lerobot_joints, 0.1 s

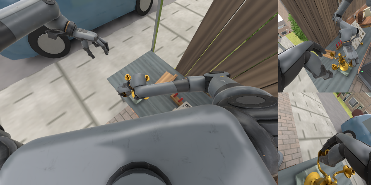R joints 37 44 -80 118 30 -45 18, 388 37 208, 3 -3 -100, 32 95 -2, 21, tips 19 32 122, 25 64 124, 6 74 125, -14 43 56. L joints 74 63 -69 85 140 -72 -59, 554 129 447, -26 -19 -95, 0 98 -20, 67, tips 17 -5 124, 27 -88 125, 6 -88 125, -13 -41 67. Torso joints 843. Base. Head -11 66. Camera 108 -11 834, 40 -8 -91, -19 -98 0
{"right_j1.pos": 36.6, "right_j2.pos": 43.9, "right_j3.pos": -79.9, "right_j4.pos": 117.8, "right_j5.pos": 30.3, "right_j6.pos": -45.0, "right_j7.pos": 17.5, "right_grip.pos": 21, "right_thumb_x.pos": 19.0, "right_thumb_y.pos": 31.9, "right_thumb_z.pos": 122.5, "right_index_x.pos": 25.1, "right_index_y.pos": 63.8, "right_index_z.pos": 123.5, "right_middle_x.pos": 5.6, "right_middle_y.pos": 74.2, "right_middle_z.pos": 125.4, "right_ring_x.pos": -13.5, "right_ring_y.pos": 42.7, "right_ring_z.pos": 56.1, "left_j1.pos": 73.7, "left_j2.pos": 62.9, "left_j3.pos": -69.0, "left_j4.pos": 84.7, "left_j5.pos": 140.4, "left_j6.pos": -72.2, "left_j7.pos": -58.8, "left_grip.pos": 70, "left_thumb_x.pos": 16.8, "left_thumb_y.pos": -4.6, "left_thumb_z.pos": 123.7, "left_index_x.pos": 27.3, "left_index_y.pos": -88.2, "left_index_z.pos": 125.0, "left_middle_x.pos": 5.6, "left_middle_y.pos": -88.3, "left_middle_z.pos": 124.7, "left_ring_x.pos": -13.1, "left_ring_y.pos": -40.5, "left_ring_z.pos": 66.7, "t1.pos": 843.0, "forward.pos": 0.0, "left.pos": 0.0, "turn_left.pos": 0.0, "pan.pos": -11.1, "tilt.pos": 66.0}

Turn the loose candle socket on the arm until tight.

{"right_j1.pos": 36.6, "right_j2.pos": 43.8, "right_j3.pos": -80.0, "right_j4.pos": 117.6, "right_j5.pos": 30.2, "right_j6.pos": -45.2, "right_j7.pos": 17.3, "right_grip.pos": 47, "right_thumb_x.pos": 17.0, "right_thumb_y.pos": 16.9, "right_thumb_z.pos": 123.5, "right_index_x.pos": 27.1, "right_index_y.pos": 80.8, "right_index_z.pos": 124.5, "right_middle_x.pos": 5.6, "right_middle_y.pos": 83.2, "right_middle_z.pos": 124.4, "right_ring_x.pos": -13.6, "right_ring_y.pos": 39.7, "right_ring_z.pos": 62.2, "left_j1.pos": 73.7, "left_j2.pos": 62.8, "left_j3.pos": -69.0, "left_j4.pos": 84.6, "left_j5.pos": 140.4, "left_j6.pos": -72.2, "left_j7.pos": -58.8, "left_grip.pos": 70, "left_thumb_x.pos": 17.1, "left_thumb_y.pos": -4.6, "left_thumb_z.pos": 123.8, "left_index_x.pos": 27.0, "left_index_y.pos": -88.4, "left_index_z.pos": 125.0, "left_middle_x.pos": 5.6, "left_middle_y.pos": -88.1, "left_middle_z.pos": 124.7, "left_ring_x.pos": -13.2, "left_ring_y.pos": -40.5, "left_ring_z.pos": 66.8, "t1.pos": 843.0, "forward.pos": 0.0, "left.pos": 0.0, "turn_left.pos": 0.0, "pan.pos": -11.1, "tilt.pos": 66.0}
